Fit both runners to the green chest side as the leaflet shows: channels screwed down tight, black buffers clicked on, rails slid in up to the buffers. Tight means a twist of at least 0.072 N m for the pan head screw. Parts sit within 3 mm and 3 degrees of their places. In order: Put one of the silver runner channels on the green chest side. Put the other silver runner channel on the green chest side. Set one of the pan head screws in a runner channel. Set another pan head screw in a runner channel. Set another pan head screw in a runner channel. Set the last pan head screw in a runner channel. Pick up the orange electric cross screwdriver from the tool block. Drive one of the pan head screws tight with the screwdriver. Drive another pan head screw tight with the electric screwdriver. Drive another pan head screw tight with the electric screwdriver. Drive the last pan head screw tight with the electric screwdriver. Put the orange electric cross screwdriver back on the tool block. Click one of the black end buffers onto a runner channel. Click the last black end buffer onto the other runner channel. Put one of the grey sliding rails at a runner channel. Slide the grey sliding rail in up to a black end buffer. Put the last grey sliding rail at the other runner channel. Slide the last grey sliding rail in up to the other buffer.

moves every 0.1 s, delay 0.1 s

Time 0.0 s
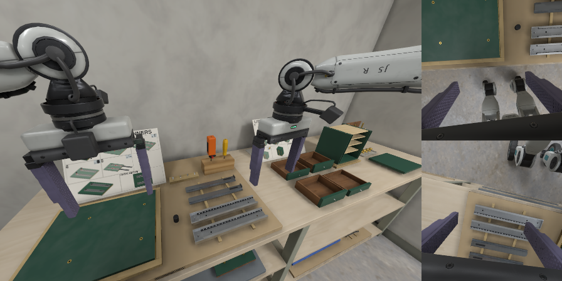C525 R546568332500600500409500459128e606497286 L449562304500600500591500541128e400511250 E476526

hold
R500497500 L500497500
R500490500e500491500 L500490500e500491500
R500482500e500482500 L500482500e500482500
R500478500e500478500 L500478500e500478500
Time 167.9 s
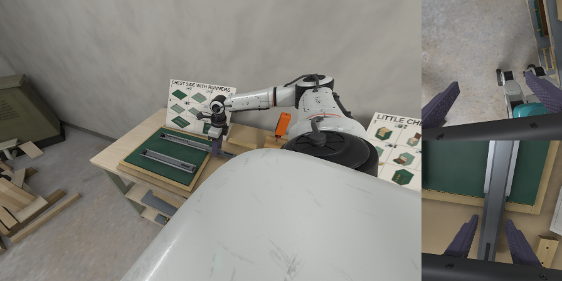C541 R513631377500600500538500592052e576538345 L414555213500600500553500585128e406514143 E442541

R541496483e533482478
R540496483
R536497485
R532498487
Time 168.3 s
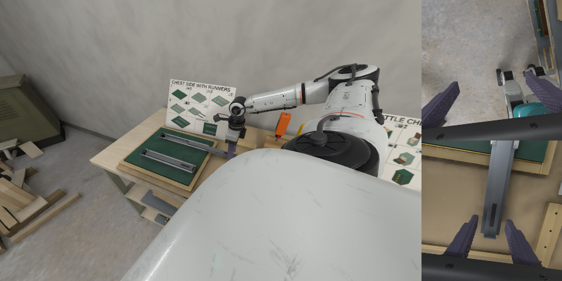C541 R532630369500600500538500592052e589530334 L414555213500600500553500585128e406514143 E442541

R522498490
R513498494
R506499498
hold
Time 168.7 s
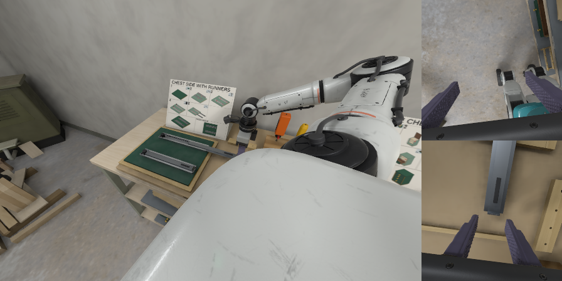C541 R537629366500600500538500592052e593526330 L414555213500600500553500585128e406514143 E442541

hold
R500500500500500500460
R500500500500500500460
R500500500500500500460
hold
R500500500500500500460
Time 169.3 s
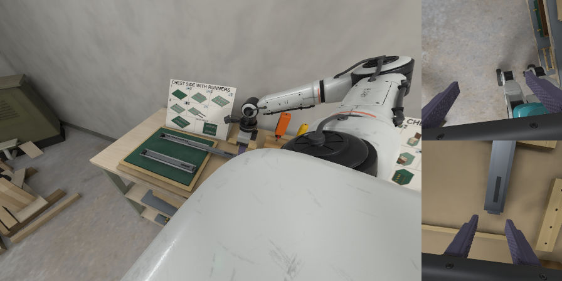C541 R537629366500600500538500592040e593526330 L414555213500600500553500585128e406514143 E442541

R500500500500500500471
hold
hold
R498500501
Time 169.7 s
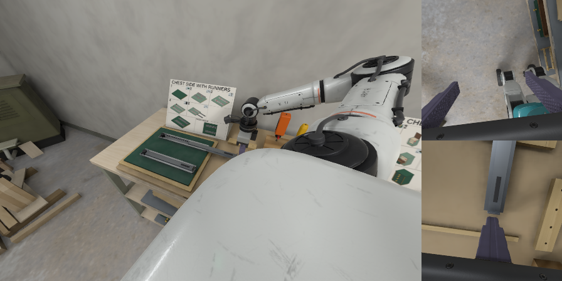C541 R537629366500600500538500592000e593526330 L414555213500600500553500585128e406514143 E442541

R494500503
R488500505
R482500507
R475501510
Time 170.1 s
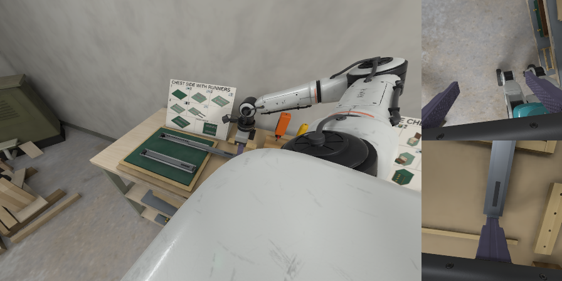C541 R533629368500600500538500592000e590528333 L414555213500600500553500585128e406514143 E442541

R470501513
R467500514
R466500514
R465500514
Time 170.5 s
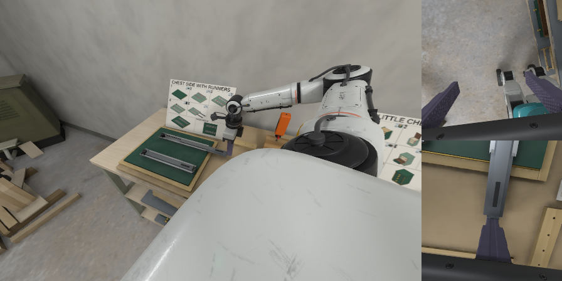C541 R520629373500600500538500592000e580535342 L414555213500600500553500585128e406514143 E442541

R465500514
R468500514
R473500512
R478500509
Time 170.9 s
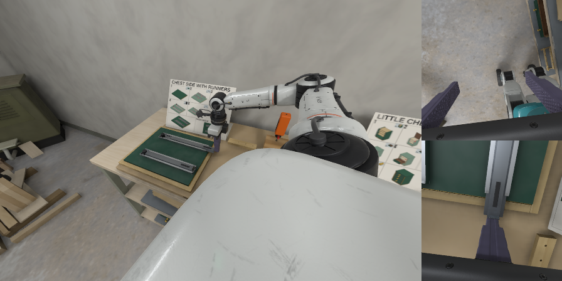C541 R505629380500600499538500592000e569542348 L414555213500600500553500585128e406514143 E442541

R485500506
R491500504
R492500503
R493500503
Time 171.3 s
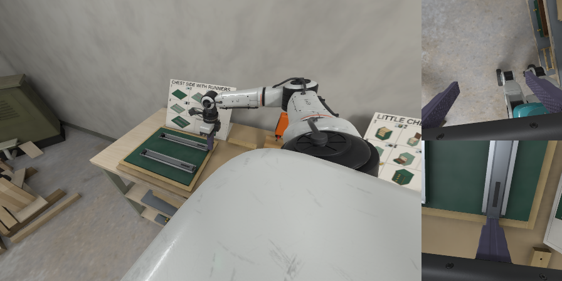C541 R499629382500600500538500592000e564544350 L414555213500600500553500585128e406514143 E442541

R495500503
R497500502
hold
hold
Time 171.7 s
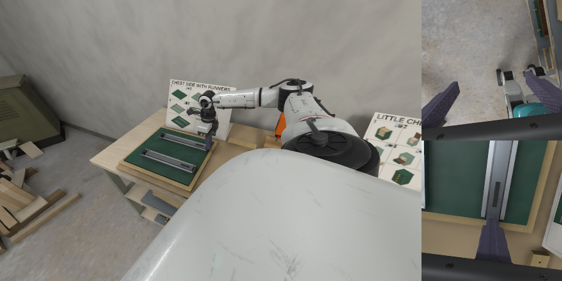C541 R498629383501600500538500592000e562545350 L414555213500600500553500585128e406514143 E442541

R501498499500500501540
R505495497500500501540
R513491493500500500540
R520486489500500500540
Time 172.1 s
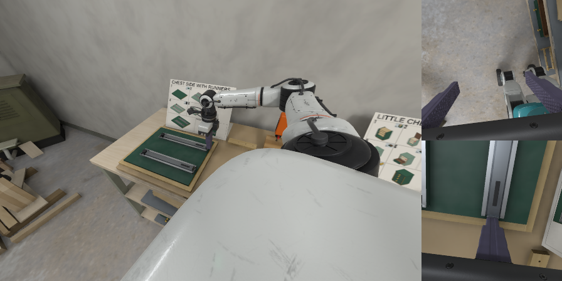C541 R499628382500600500538500592000e566543349 L414555213500600500553500585128e406514143 E442541

R522478485500500500540
R522472480500500500539
R521468478
R520468478
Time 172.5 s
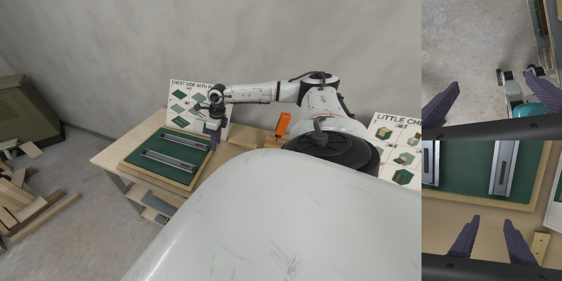C541 R510615373500600501538499592053e578536343 L414555213500600500553500585128e406514143 E442541

R516473481e520494487
R513479485
R509486490
R506492494
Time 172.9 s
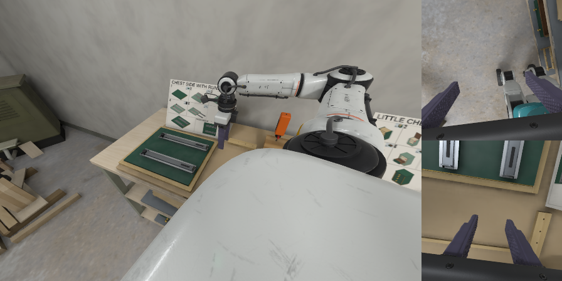C541 R516606367499600501538499592053e586533337 L414555213500600500553500585128e406514143 E442541

R502496497
hold
R500500500
hold
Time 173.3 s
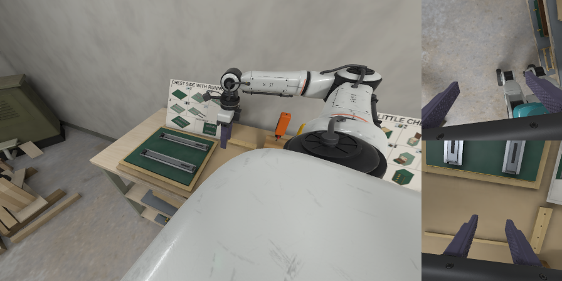C541 R517604366500600500538500592053e586533337 L414555213500600500553500585128e406514143 E442541

hold
hold
hold
hold
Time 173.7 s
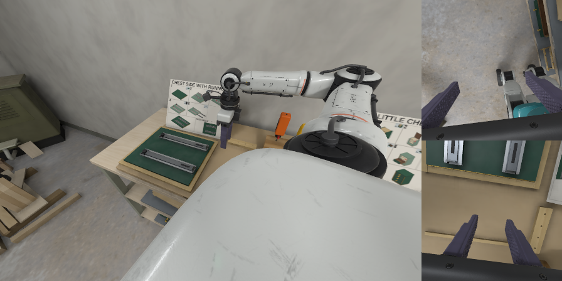C541 R517604366500600500538500592053e586533337 L414555213500600500553500585128e406514143 E442541

hold
hold
hold
hold
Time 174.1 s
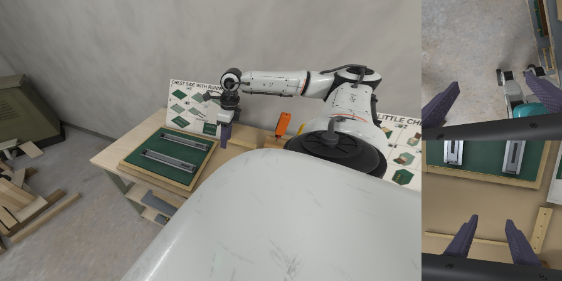C541 R517604366500600500538500592053e586533337 L414555213500600500553500585128e406514143 E442541

done
